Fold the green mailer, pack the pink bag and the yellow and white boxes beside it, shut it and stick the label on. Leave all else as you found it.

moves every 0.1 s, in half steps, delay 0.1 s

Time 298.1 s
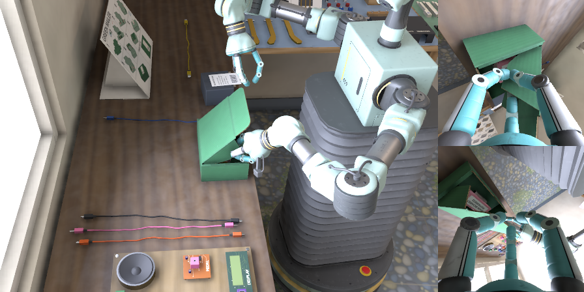C544 R530706540539580454542440431020t500482646i516509646m485509647e530684626 L520742498445575538425476438003t500504646i506494647m486495647e583687414

R512526388503524437500
R497538428500516458500
R491532467500508480500
L502498504
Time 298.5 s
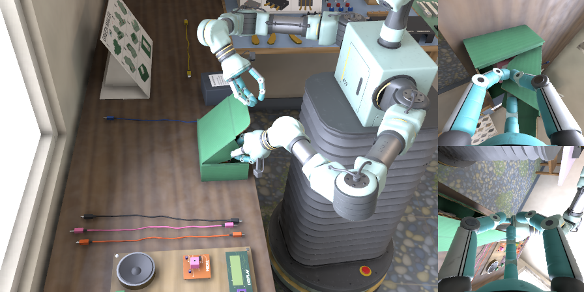C544 R532710522559563450509433426020t500482646i516509646m485509647e527694612 L520742498446575538425476438003t500504646i507494647m486494647e583687414

hold
Rt500498501
hold
hold
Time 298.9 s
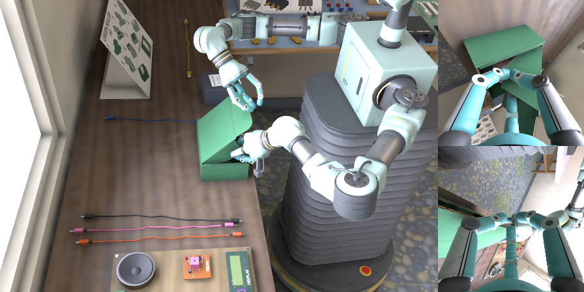C544 R532711521560562449507433426019t500483646i516509646m485509647e527694611 L520742498445575538425476438003t500504646i507494647m486494647e583687414

R501502502t500497501
hold
L500494504
hold
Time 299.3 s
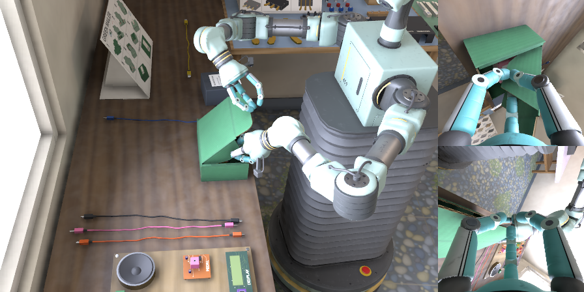C544 R532711521560562449507433426020t500483646i516509646m485509647e527694611 L520742498445575538425476438003t500504646i507494647m486494647e583687414

hold
Rt500497501
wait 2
Lt500497498i495505497m507502497
Lt500501499i499503498m505500497
Lt500508500i505499499m501498499
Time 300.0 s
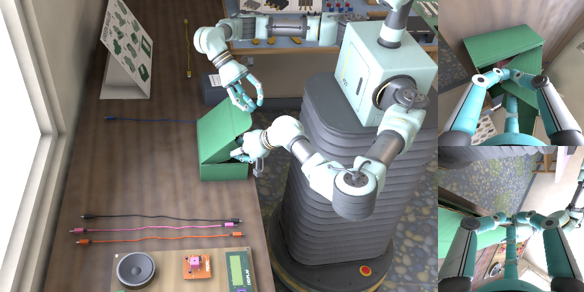C544 R532711520560562449507433426020t500482646i516509646m485509647e527694611 L520742499445575538425476438003t500505646i506494647m486494647e583687414

L501496502t500512501i509497500m498497500
Rt500497501 Lt500511501
Lt500509500i506496501m498498500
hold
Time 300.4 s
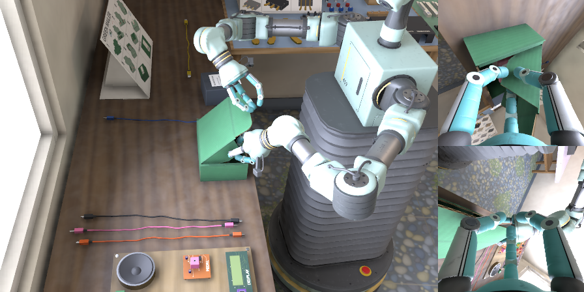C544 R532711520560562449507433426020t500482647i516509646m485509647e527694611 L520742499445575538425476438017t500517647i514493646m485492647e583687414

Lt500501500i502498500
R501500506 L508498503499500498500t500499500i501498500
R500502509499506503500 L526494503500500491500t500498500
R499502512497510504500t500498501 L545490506501500484500
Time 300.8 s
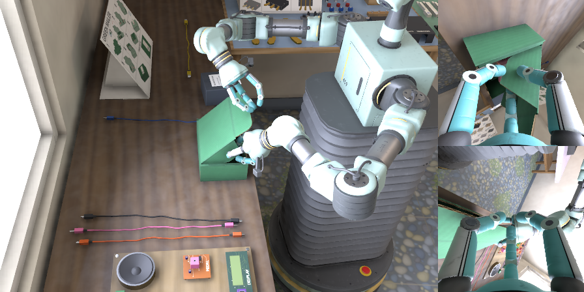C544 R532711520560562449507433426020t500482647i516509646m485509647e527694612 L520742499446575538425477438022t500519647i517491647m485491647e583686414

R499500512 L560486505503500479500t500497499i496502499m504502499
R502502510 L563486502503500479500t500499500i499501500m499500500
R508506507500502504500 L551490485503500483500m499500500
R514514507501500506500 L535494462501500488500
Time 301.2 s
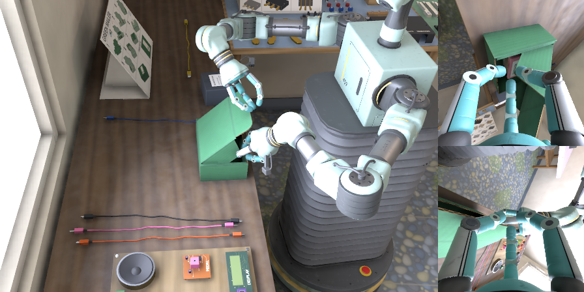C544 R532711521557562446504432426020t500481647i516509646m485509647e527695614 L530740499455580539423486438019t500518646i515491646m486492646e586684412

R516518506499500507500 L520498429e569490463
R518518505499500507500t500499500 L512498413499500498500
R511512504498500505500 L506496433
L504498465
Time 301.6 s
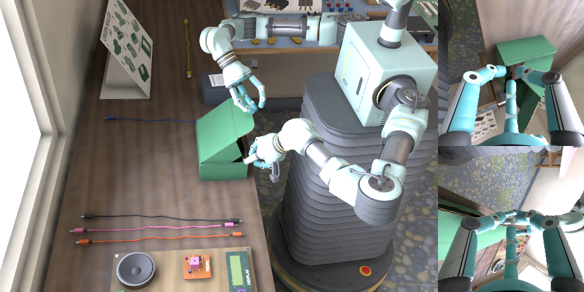C544 R534714522554565446507433426020t500482647i516509646m485509647e528697616 L533740487457582539422489438020t500518647i516491647m484491646e599683406

hold
R502500504
hold
Lt500501500m499499500
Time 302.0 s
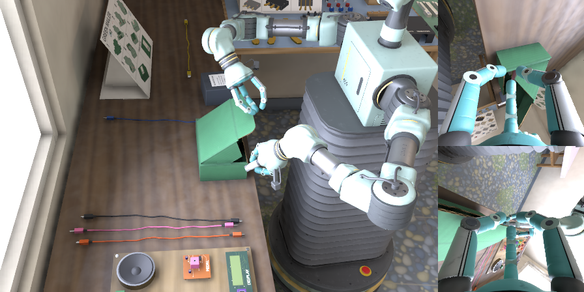C544 R534715522554565446507433426020t500482646i516509646m485509647e528697616 L533740484457582539422489438020t500518647i516491647m484491646e600683406

L484486499503512507500t500509500i508495500m492495500
L456470492509528515500t500518500i515491500m485491500
L431454484515544524500t500524500i521488500m479488500
L417448483520550528500t500526500i524487500m477487500
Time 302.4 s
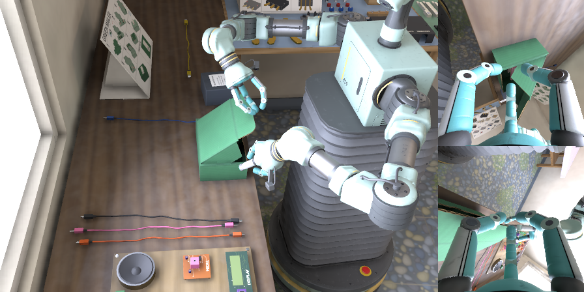C544 R534715522553565446507433427020t500482647i516509646m485509647e528697616 L527737484458577548416487448051t500535647i528483647m471483647e601683405

L414446487522552532500t500525500i524487500m477487500
Re499500498 L413448494522554532500e456542518
Rt500498501 L412454515523560536500e430568535
L411466541525568539500e402580555
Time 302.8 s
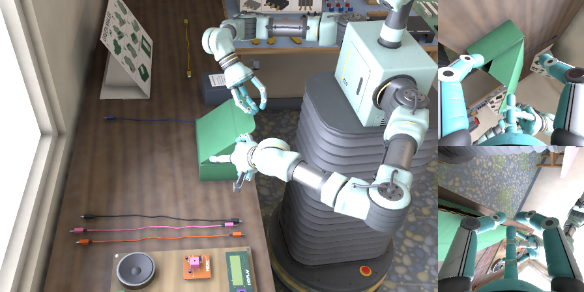C544 R534715522554565446507433426020t500482647i516509646m485509647e528697617 L512728483465563569406476474101t500559647i551471647m450471647e595689408

L413482578527572545500
L417500611528574546500
L425508628527572545500
L432514629524566542500
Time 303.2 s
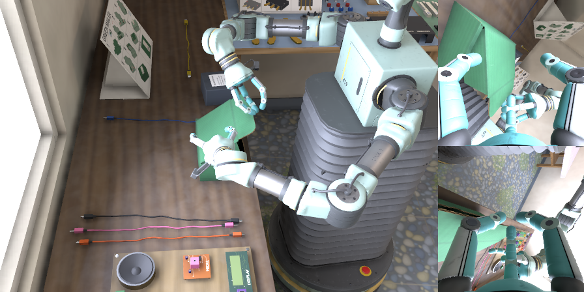C544 R534715522554565446507433426020t500482647i516509646m485509647e528697617 L498726499486543589411455508103t500560647i552471647m449470647e573702423

L441520620521558536500
Rt500499500 L453532608517546527500
L466544593513534518500
L482554570
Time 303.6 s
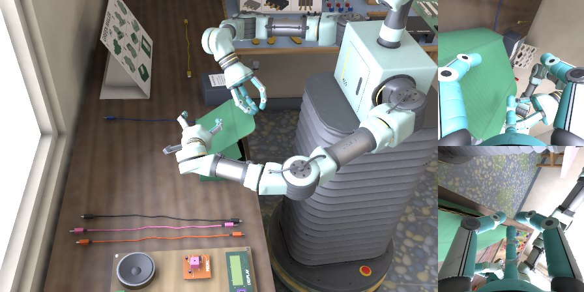C544 R534715522554565446507433427020t500482647i516509646m485509647e528697617 L490731518508532594426439527103t500560647i552471647m449470647e555707449

R505504502499500507500 L498554547504508503500
R513528505498500523500 L510542526
R519548507495500542500 L517528512
R521556508493500552500
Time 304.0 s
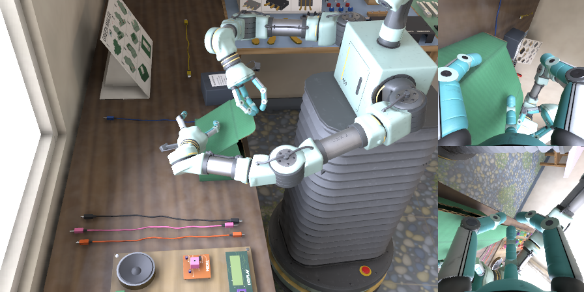C544 R535719523546570445514433427020t500482646i516509646m485509647e529698619 L490739524511530595427437529103t500560647i552471647m449470647e553711456

R516550506492500554500
R510546502493500552500t500497501 Li499496500
R503546501493500547500t500496501 Li498496500
R499546498494500540500t500495502 L505500502i498495500
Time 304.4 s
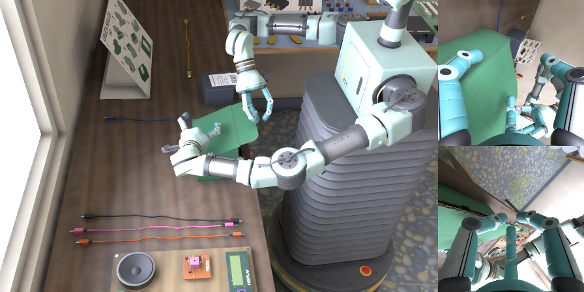C544 R538727523524578443534438429018t500485645i516509646m485509647e530699625 L490740524510531595428437528104t500560647i556477646m449470647e553711456

R495546498496500533500t500493502 Li496493500
R490544498496500530500t500492503 L508500503500500496500i494490501
R486544498496500530500t500491503 Li491488501
R479542499496500533500t500489504 Li489486501
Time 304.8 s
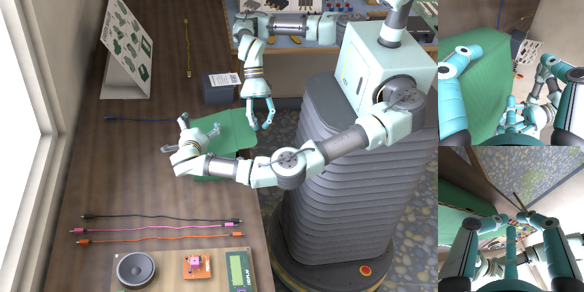C544 R538735523510580441545444430017t500487644i516509646m485509647e531702626 L490740524510531595429436528106t500560647i561481645m449470647e553711456

R472542497495500536500t500488505 Li487484501
R468538497494500540500t500487505 Li484483502
R470532496495500542500t500488504 Li485483501
R472526497495500542500 Li489486500
